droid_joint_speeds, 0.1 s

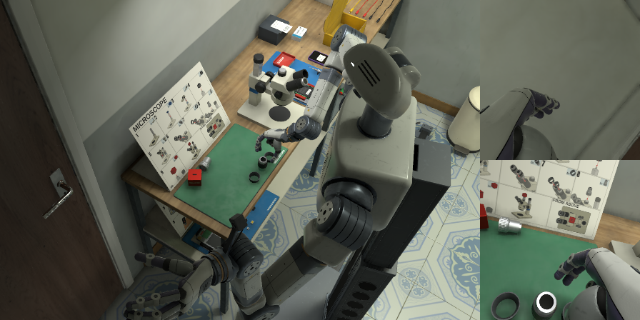R joints 40 73 -108 126 -21 -60 143, 337 -288 888, 18 30 -94, 86 -51 0, 57, tips 15 11 124, 23 83 126, 6 83 126, -10 40 66, -21 39 60. L joints 25 20 35 142 -15 -63 82, 416 523 1480, 95 27 17, 32 -88 -35, 96, tips 15 12 123, 21 -106 124, 4 -106 125, -13 -107 122, -28 -104 102. Torso joints 861. Base. Camera 187 784 2241, 14 -59 -79, -96 -27 4

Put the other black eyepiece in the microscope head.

[-0.06, -0.12, 0.00, -0.12, -0.05, -0.02, 0.06, 0.40, 0.000, 0.000, 0.000, 0.000, 0.000, 0.000, 0.000, 0.000, 0.000, 0.000, 0.000, 0.000, 0.000, 0.000, 0.000, 0.00, 0.00, 0.00, 0.00, 0.00, 0.00, 0.00, 0.00, 0.000, 0.000, 0.000, 0.000, 0.000, 0.000, 0.000, 0.000, 0.000, 0.000, 0.000, 0.000, 0.000, 0.000, 0.000, -0.001, 0.000, 0.000, 0.00]
